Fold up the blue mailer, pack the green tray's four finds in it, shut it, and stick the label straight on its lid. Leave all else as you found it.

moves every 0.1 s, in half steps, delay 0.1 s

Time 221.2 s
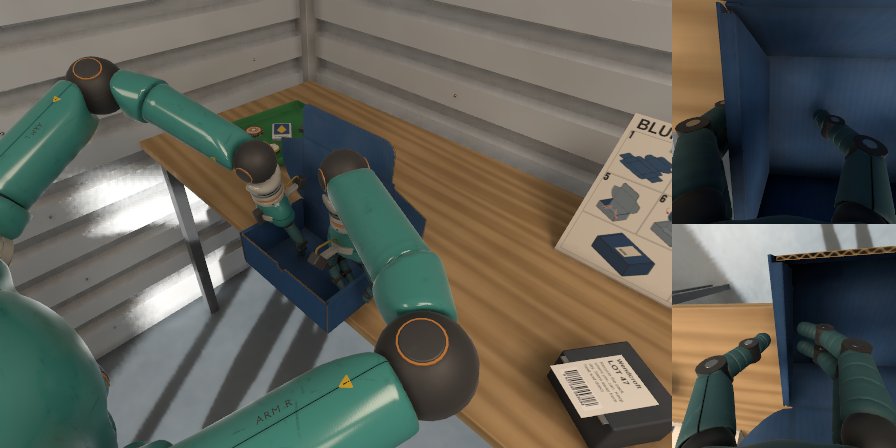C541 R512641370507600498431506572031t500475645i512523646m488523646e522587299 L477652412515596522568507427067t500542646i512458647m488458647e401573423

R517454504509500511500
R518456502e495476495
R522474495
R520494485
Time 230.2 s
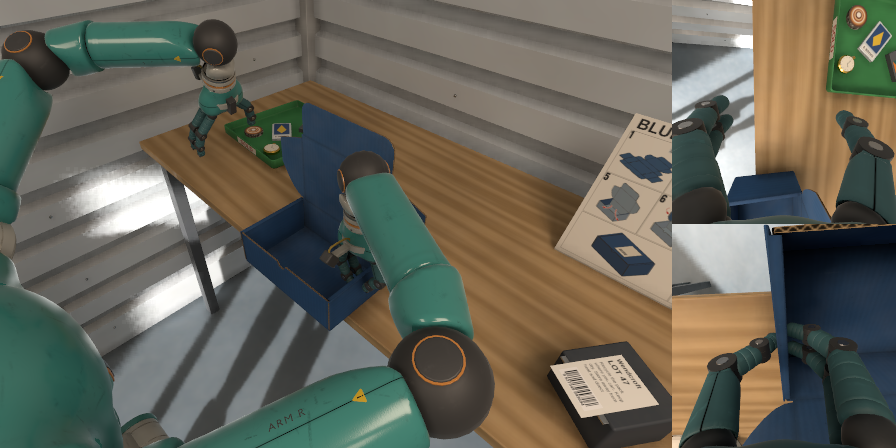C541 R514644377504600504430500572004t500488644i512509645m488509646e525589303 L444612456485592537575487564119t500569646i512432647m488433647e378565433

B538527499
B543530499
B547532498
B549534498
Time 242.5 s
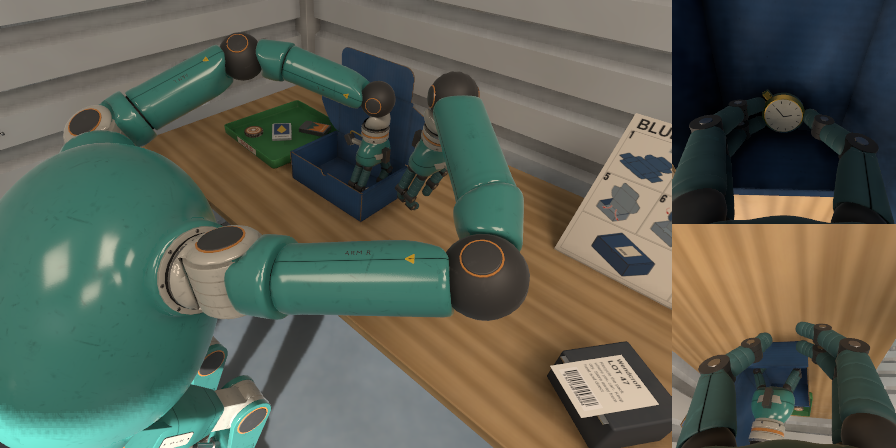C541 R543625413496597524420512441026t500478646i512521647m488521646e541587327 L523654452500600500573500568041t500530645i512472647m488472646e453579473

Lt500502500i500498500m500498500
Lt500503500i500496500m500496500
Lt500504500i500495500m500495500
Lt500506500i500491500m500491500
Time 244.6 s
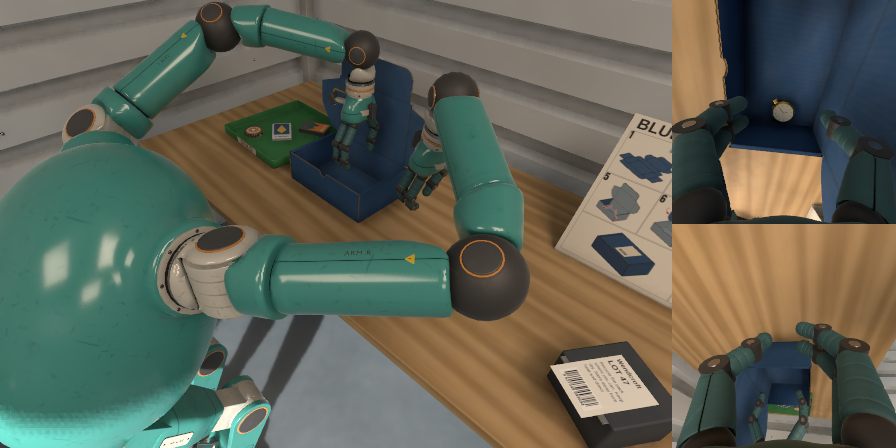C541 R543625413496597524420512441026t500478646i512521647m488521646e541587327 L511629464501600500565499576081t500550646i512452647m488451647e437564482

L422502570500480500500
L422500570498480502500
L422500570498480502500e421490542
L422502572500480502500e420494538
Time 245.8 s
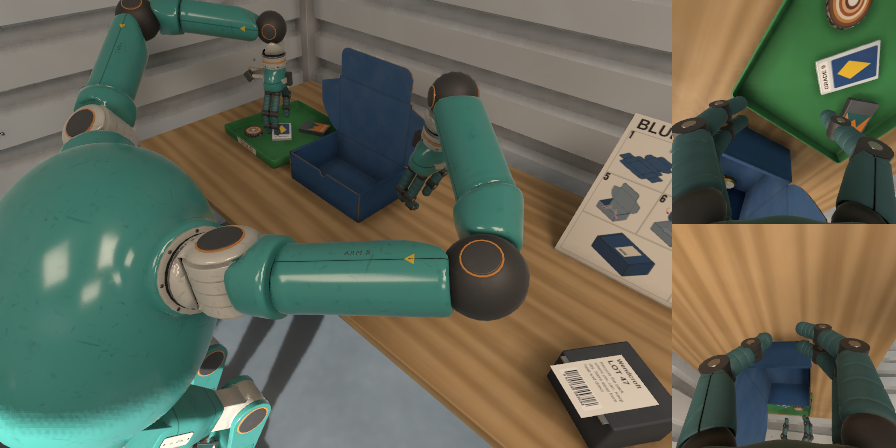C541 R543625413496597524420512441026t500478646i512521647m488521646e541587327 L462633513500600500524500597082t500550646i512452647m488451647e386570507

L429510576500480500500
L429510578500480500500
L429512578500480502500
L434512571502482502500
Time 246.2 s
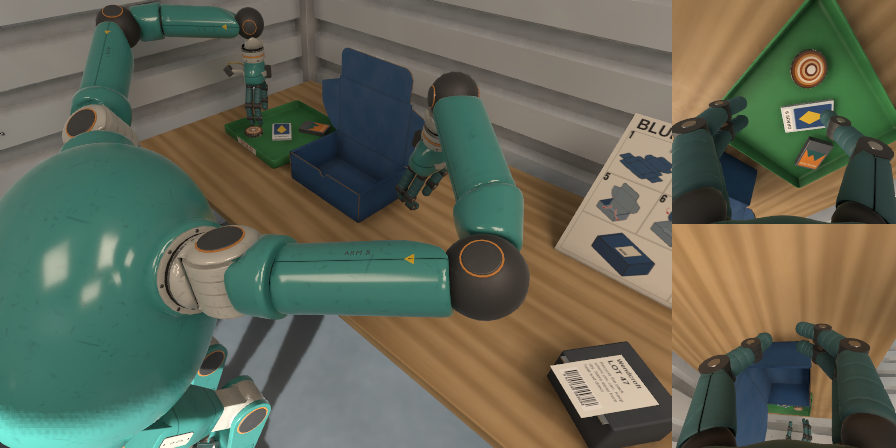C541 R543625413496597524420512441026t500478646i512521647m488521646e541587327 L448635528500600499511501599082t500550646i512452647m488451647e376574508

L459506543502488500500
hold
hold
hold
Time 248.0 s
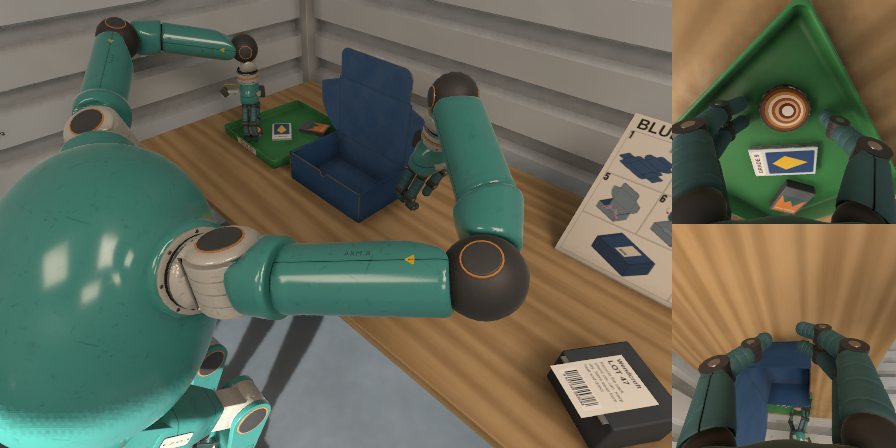C541 R543625413496597524420512441026t500478646i512521647m488521646e541587327 L443653536500600500504500600076t500548646i512455646m488455646e373581510

Li500506501m500506501
hold
L498508502t500501500i500506501m500506501
Li500505500m500505500
hold
Li500505500m500505500
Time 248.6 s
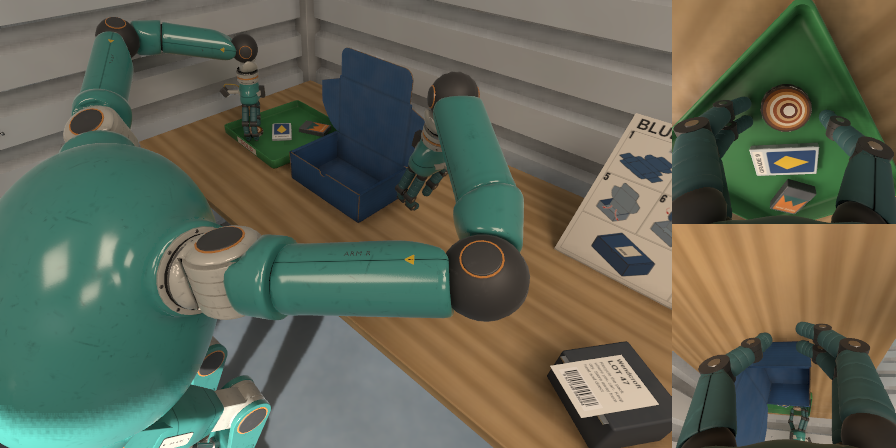C541 R543625413496597524420512441026t500478646i512521647m488521646e541587327 L443653536500600499504501600074t500549645i512457646m488458646e373581510

Li500505500m500505500
hold
Li500505500m500505500
Li500505500m500505500
hold
Li500505500m500505500
Lt500495500i500502500m500502500
Lt500490500i500506500m500506500
Lt500485499i500510499m500510499
Lt500485499i500512499m500512499
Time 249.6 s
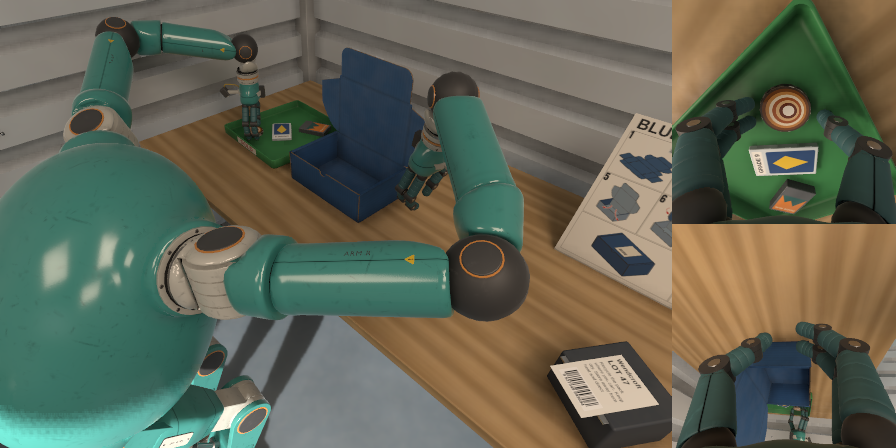C541 R543625413496597524420512441026t500478646i512521647m488521646e541587327 L443653536500600500504500600062t500542645i512463646m488463646e373581510

Lt500486498i500512499m500512499
Lt500487498i500511499m500511499
Lt500487498i500513499
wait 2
Lt500487498m500507499
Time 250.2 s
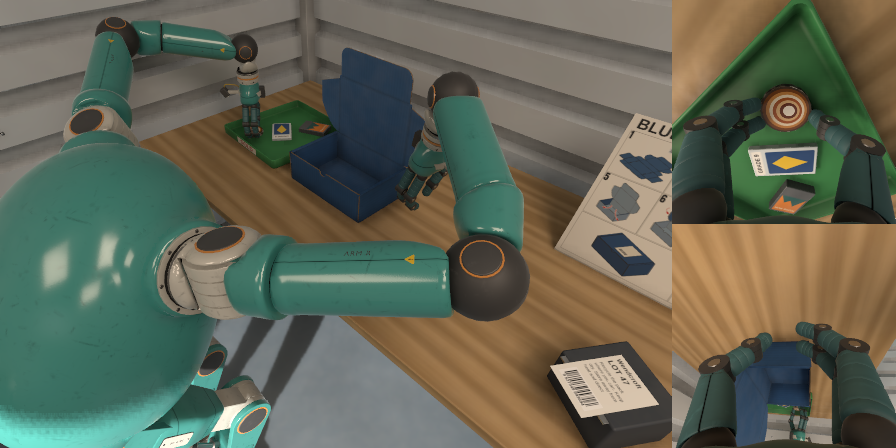C541 R543625413496597524420512441026t500478646i512521647m488521646e541587327 L443653536500600500504500600049t500536645i512468646m488472645e373581510

hold
L498484500
L498442500e495480493
L511410491500504500500
L526410470500512500500
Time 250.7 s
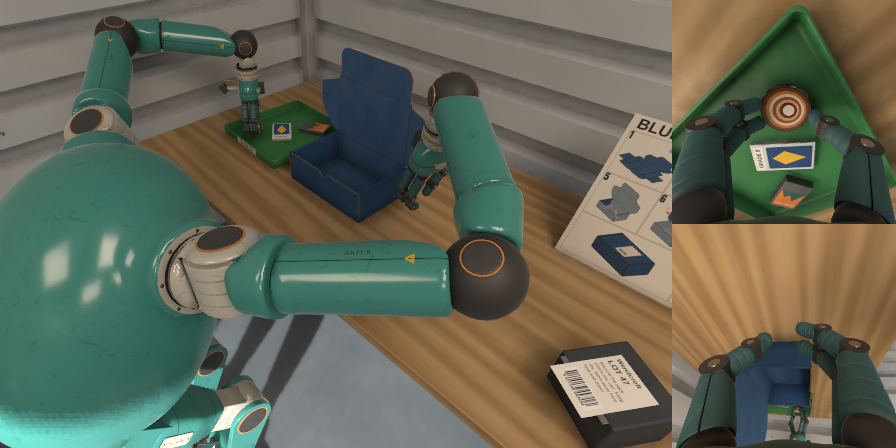C541 R543625413496597524420512441026t500478646i512521647m488521646e541587327 L442648536500600500504500600048t500535645i512468646m488472646e372579510

L544436448500520500500
L560464432500526500500
L567480425500528500500e550476496
L569486423500528500500e556476493
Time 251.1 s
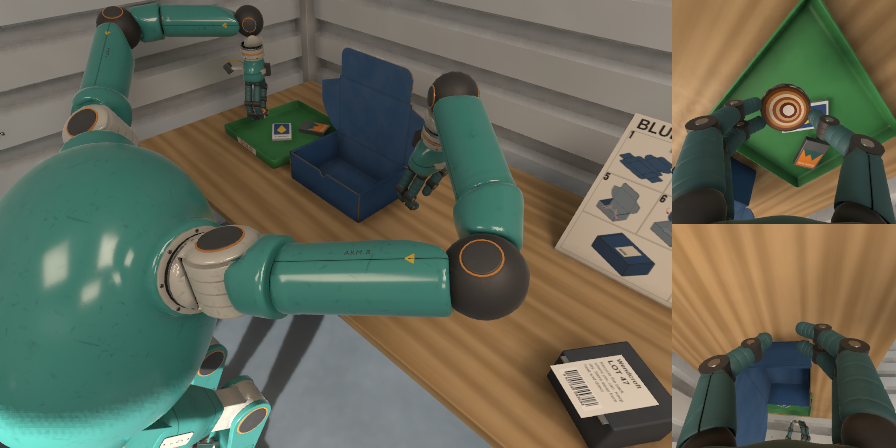C541 R543625413496597524420512441026t500478646i512521647m488521646e541587327 L453633524500600500520500598048t500535645i512468646m488472646e381573508

L569486423500530500500t500488498i500513497e560480492
L569488421500530500500e565480490
L569486423500528500500
L569486423500528500500
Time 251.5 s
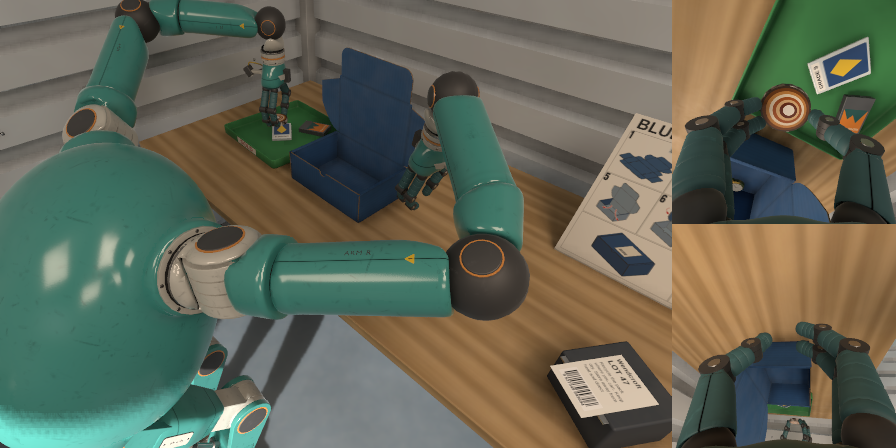C541 R543625413496597524420512441026t500478646i512521647m488521646e541587327 L468630507500600500541500591048t500536645i512468646m488472646e395568506

L569486425500530498500
L569488425500530498500
L574492428498530500500
L580496433498528500500e584492463
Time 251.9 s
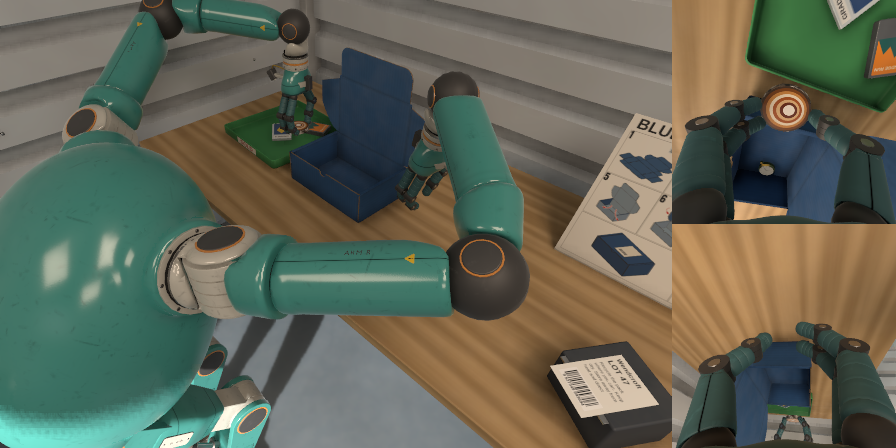C541 R543625413496597524420512441026t500478646i512521647m488521646e541587327 L482628492500600501558499581048t500536645i512468646m488472646e407566503

L570520449500524500500
L548556468502518498500
L523586487500510498500
L504598499
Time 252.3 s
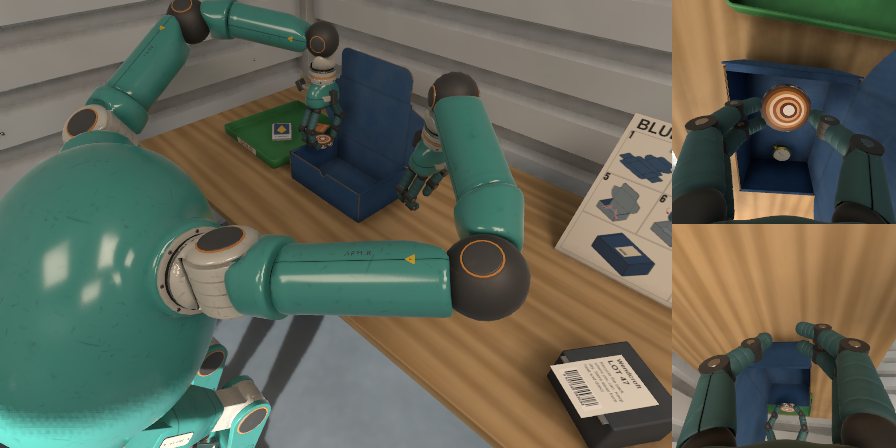C541 R543625413496597524420512441026t500478646i512521647m488521646e541587327 L497636480500600500573500569048t500536645i512468646m488472646e424570497

L497590504
L498566502500500500500
L498540500t500494499i500507499m500503500
Lt500501500i500501500m500501500
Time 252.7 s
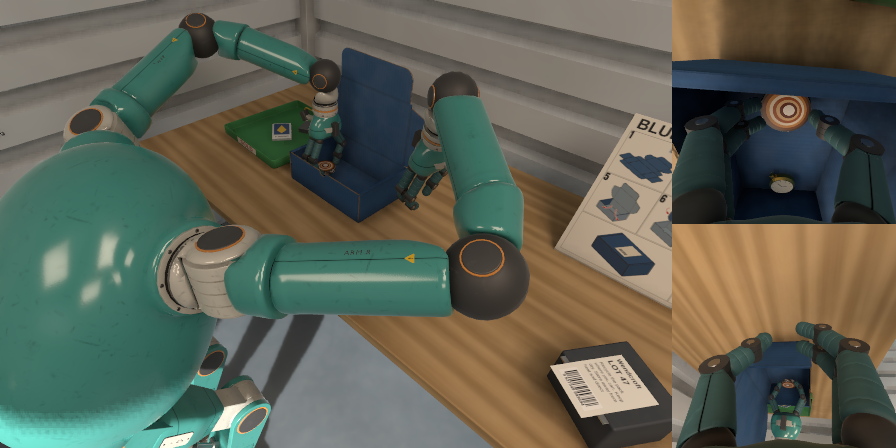C541 R543625413496597524420512441026t500478646i512521647m488521646e541587327 L496653480500600500573500568048t500536645i512468646m488472646e426577499

L500502502t500502500i500498500m500499500
Lt500502500i500497500m500497500
Lt500503500i500496500m500495500
Lt500507500i500491500m500488500
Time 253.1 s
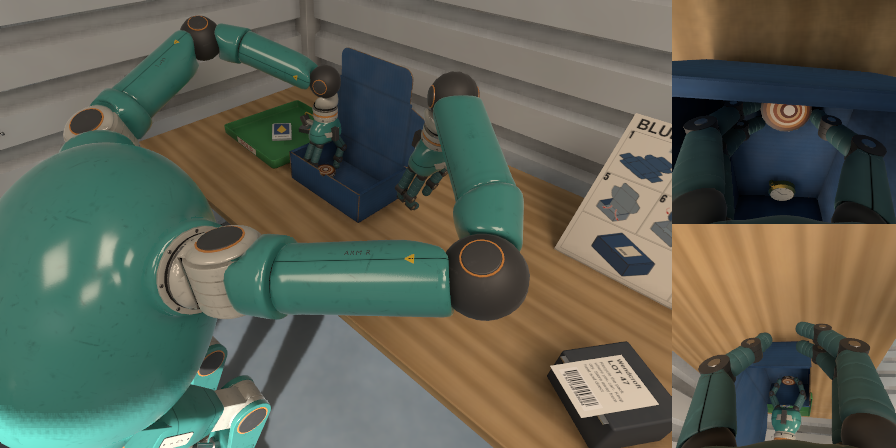C541 R543625413496597524420512441026t500478646i512521647m488521646e541587327 L496654480500600500573500568053t500538645i512467646m488470646e426577500

Lt500505500i500490500m500486500
Lt500502500i500490500m500486500
Li500492500m500490500
Lm500493500
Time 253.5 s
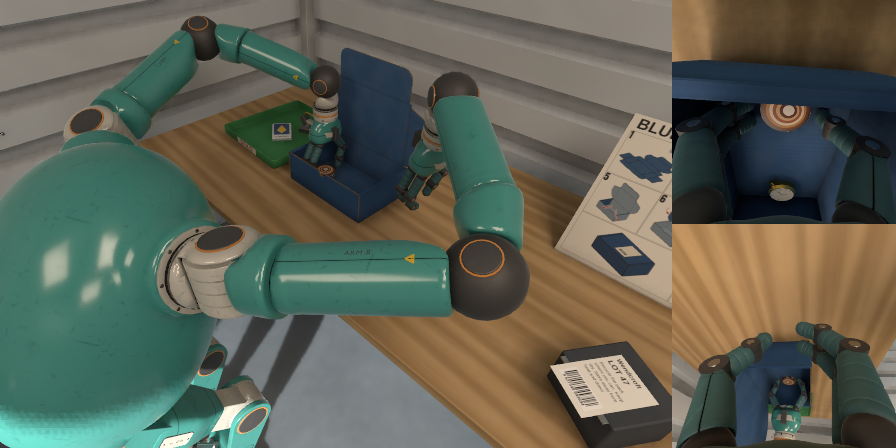C541 R543625413496597524420512441026t500478646i512521647m488521646e541587327 L496654480500600500573500568069t500543645i512458646m488457646e426577500

hold
Li500499501m500499501
Li500500501m500501501
Li500501501m500502501
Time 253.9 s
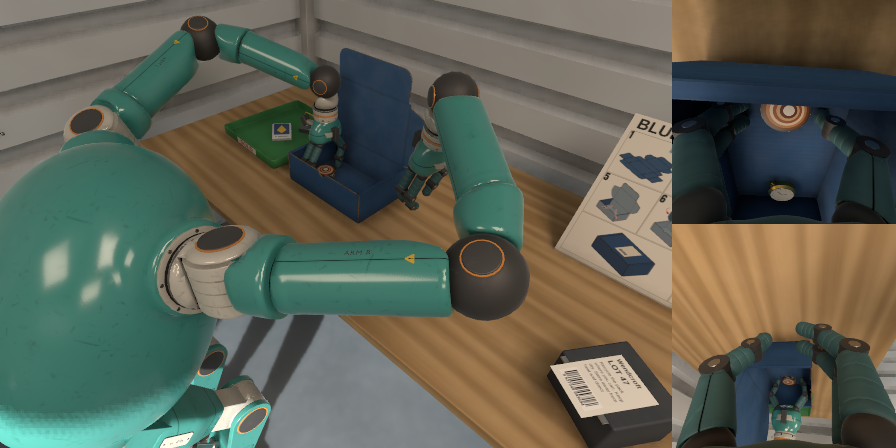C541 R543625413496597524420512441026t500478646i512521647m488521646e541587327 L496653480500600500573500568072t500543645i512455647m488453647e426577500

Li500502500m500503500
L500478500i500503500m500504500
L500438500m500505500
L498406502i500502500e484456488
L492400503e480452486
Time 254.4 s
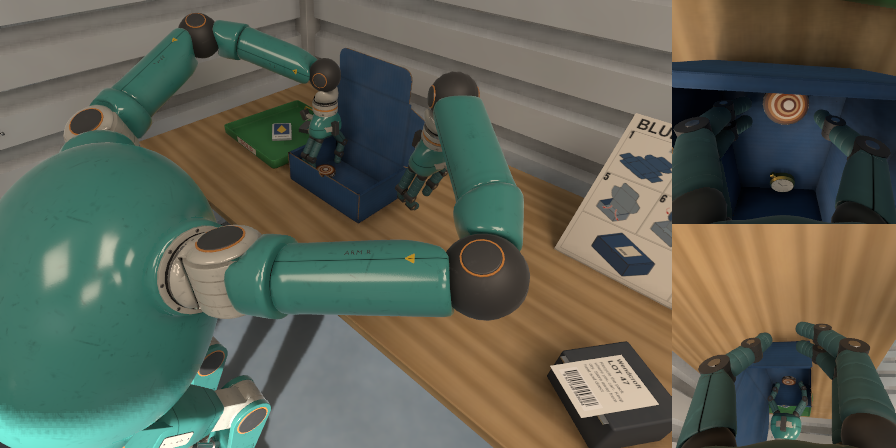C541 R543625413496597524420512441026t500478646i512521647m488521646e541587327 L496645480500600500573500568068t500543645i512457647m488457647e424572498

L474418517500494500500t500509500i500492500m500492500
L444452537500488500500
L428480555500486500500
L428496570500484500500t500503500
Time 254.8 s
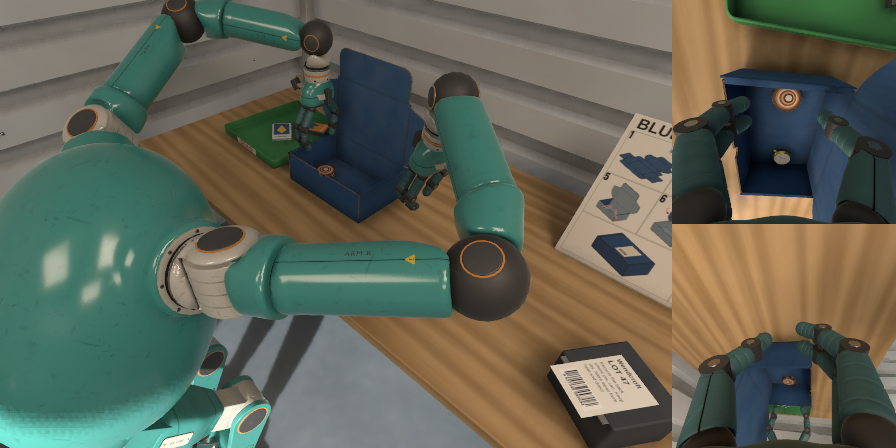C541 R543625413496597524420512441026t500478646i512521647m488521646e541587327 L488630486500600500569500572081t500550645i512451647m488452647e411567501

L433500577500484502500
L437502579500484502500
L446502583500484500500e441510515
L455504588500484500500e459506509
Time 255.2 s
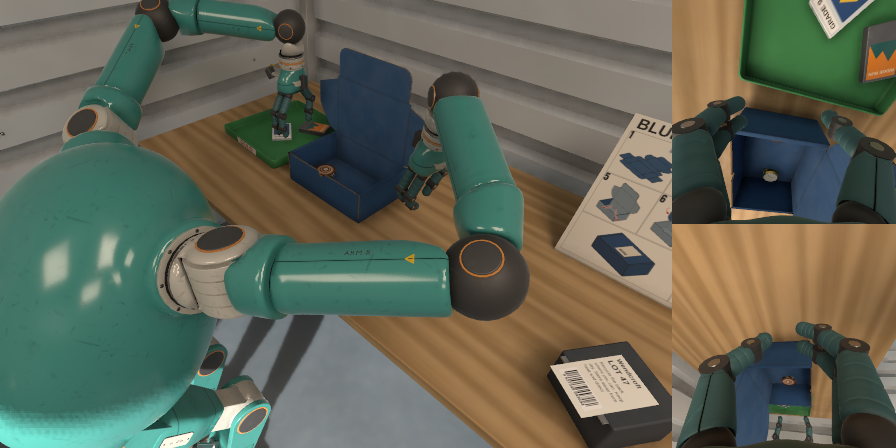C541 R543625413496597524420512441026t500478646i512521647m488521646e541587327 L474630503500600500560500580084t500551645i512450647m488450647e397569506

L483508587500482500500e489512507
L521514584500482502500e535518504
L549518583500484502500e566520498
L562518579500484500500e582524492
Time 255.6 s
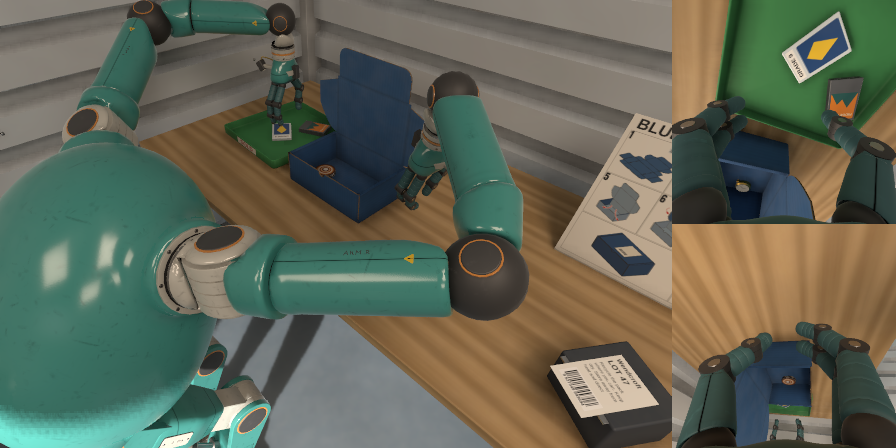C541 R543625413496597524420512441026t500478646i512521647m488521646e541587327 L472631520500600500550500587084t500551645i512450647m488450647e397572507

L562518573502484500500
L557516565502486500500
L552514558502488500500
L533510536
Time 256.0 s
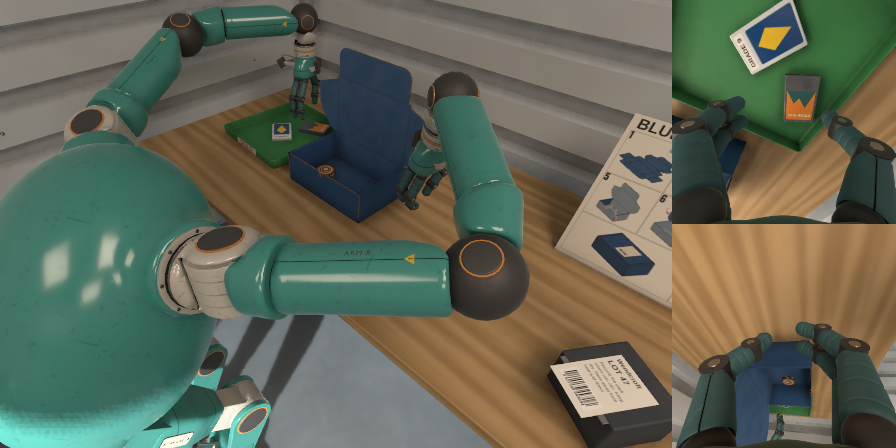C541 R543625413496597524420512441026t500478646i512521647m488521646e541587327 L486635538500600499539501592084t500551645i512450647m488450647e421580503

L513504510502498500500
hold
hold
hold
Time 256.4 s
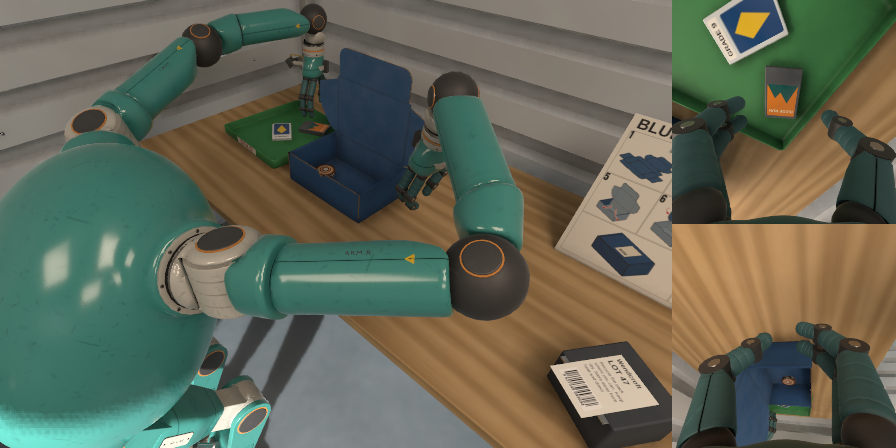C541 R543625413496597524420512441026t500478646i512521647m488521646e541587327 L488636540500600500537500593084t500551645i512450647m488450647e424582502

hold
L499542496500504500500
L499582494500506500500
L499588496500504500500
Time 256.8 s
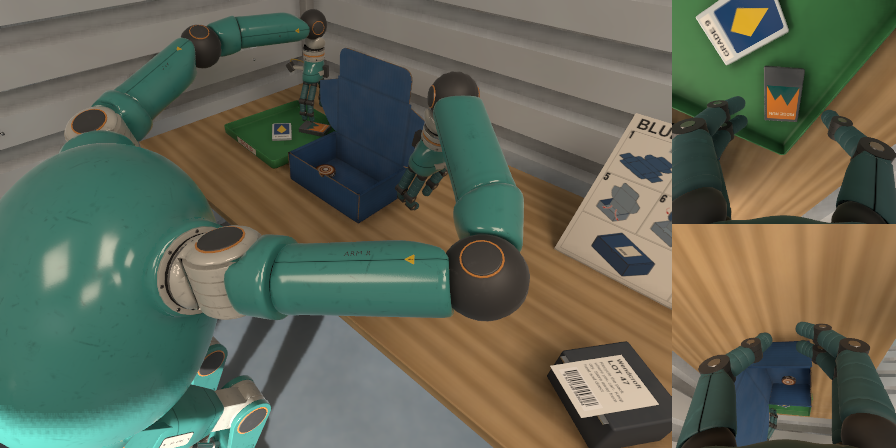C541 R543625413496597524420512441026t500478646i512521647m488521646e541587327 L488645540499600500539500592084t500551645i512450647m488450647e422585504

L500564498
L500534498
L500510500
hold
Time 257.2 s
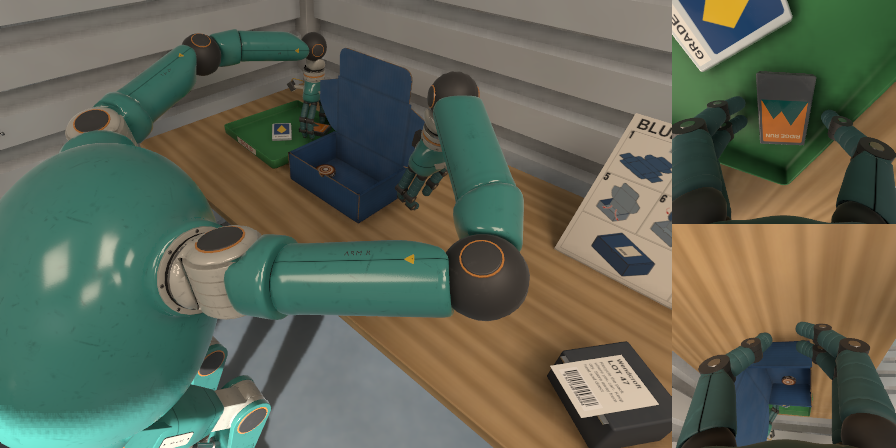C541 R543625413496597524420512441026t500478646i512521647m488521646e541587327 L488653539500600500539500592084t500551645i512450647m488450647e422588505

Lt500494500i500504500m500504500
Lt500493500i500505500m500505500
Li500505500m500505500
Lt500497500i500505500m500506500
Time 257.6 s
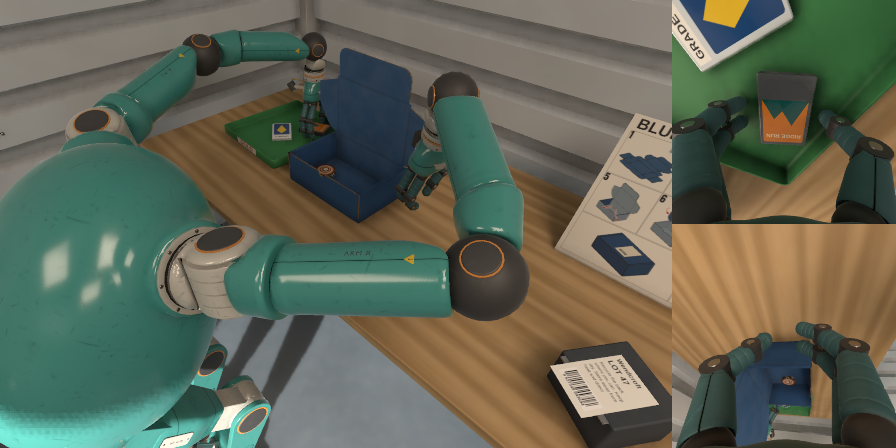C541 R543625413496597524420512441026t500478646i512521647m488521646e541587327 L488653539500600499540501592078t500547645i512452646m488452646e422588505

Li500505500
Li500506500m500506500
Lt500503500
Li500506500m500506500
hold
Li500505500m500505500
Li500505500m500506500
Li500505500
Li500505501m500505501
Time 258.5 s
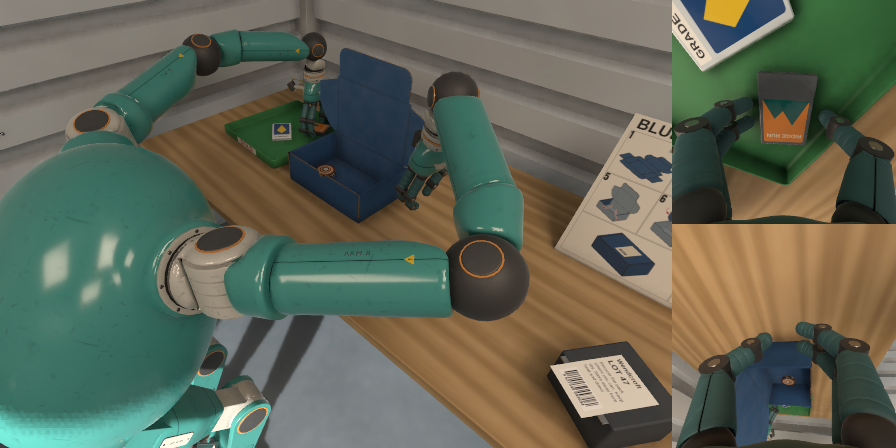C541 R543625413496597524420512441026t500478646i512521647m488521646e541587327 L488653539500600499539501592072t500549645i512459646m488460646e422588505

Li500505501m500505501
hold
Li500505500m500505500
Li500505500m500505500
Li500505500m500505500
Li500505500m500505500
Li500505500m500505500
Li500505500m500505500
Li500505500m500505500
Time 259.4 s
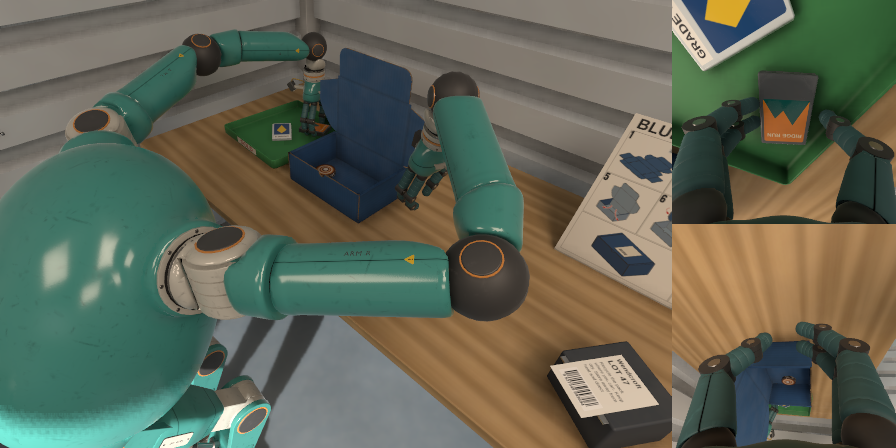C541 R543625413496597524420512441026t500478646i512521647m488521646e541587327 L488653539500600499540501592066t500549645i512466647m488466647e422588505

Li500505500m500505500
Li500505500m500505500
Li500505500m500499500
Li500505500m500499500
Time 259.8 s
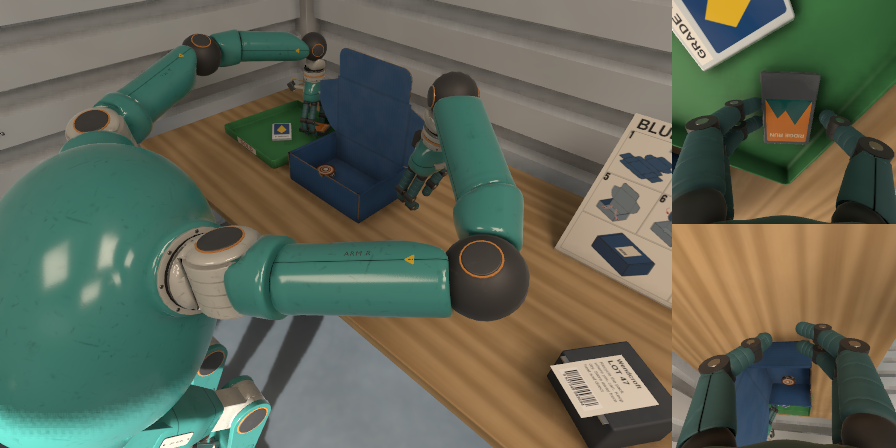C541 R543625413496597524420512441026t500478646i512521647m488521646e541587327 L488653539500600499540501592063t500549645i512469647m488469647e422588505

Li500505500
Li500505500
Li500505500
Li500505500
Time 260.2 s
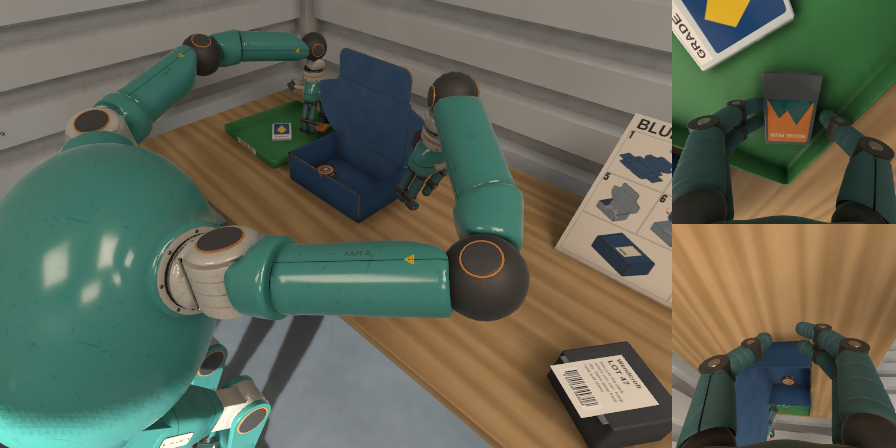C541 R543625413496597524420512441026t500478646i512521647m488521646e541587327 L488653539500600499539501592062t500549645i512471647m488468646e422588505

Li500505500
Lt500495500i500502500m500502500
Lt500490500i500506499m500506499
Lt500485499i500509498m500510498
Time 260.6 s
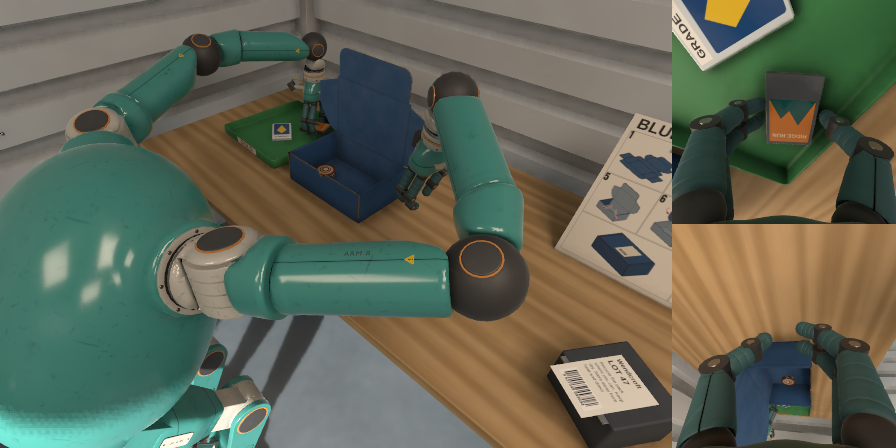C541 R543625413496597524420512441026t500478646i512521647m488521646e541587327 L488653539500600499539501592057t500545645i512472646m488469646e422588505

Lt500485499i500511498m500511498
Lt500487498i500513497m500510498
Lt500487499
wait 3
L500462502
